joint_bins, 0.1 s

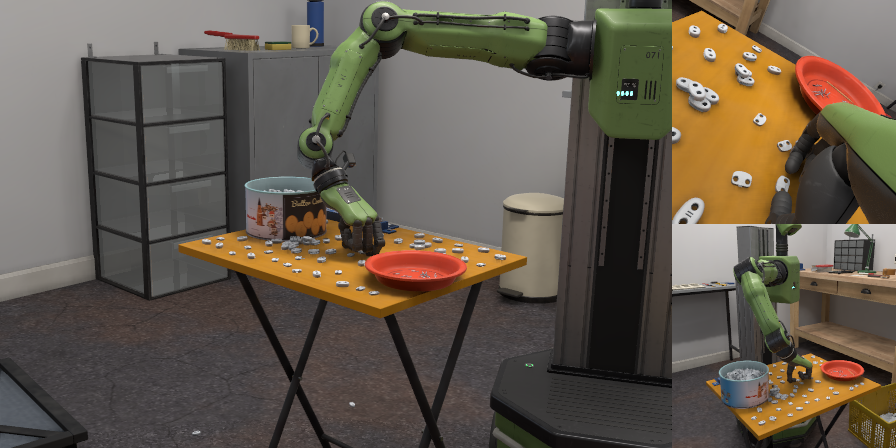R joints -58 109 78 46 63, 378 -469 -5, -7 4 -100, 55 84 0, 11, tips 18 29 106, 18 65 107, 6 44 74, -10 40 66. Torso joints 448. Base. Camera 1883 -44 444, -93 -29 -24, -30 95 1

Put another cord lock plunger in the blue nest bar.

128 128 128 128 128 27 128 129 128 129 126 129 128 128 128 128 128 128 128 128 128 128
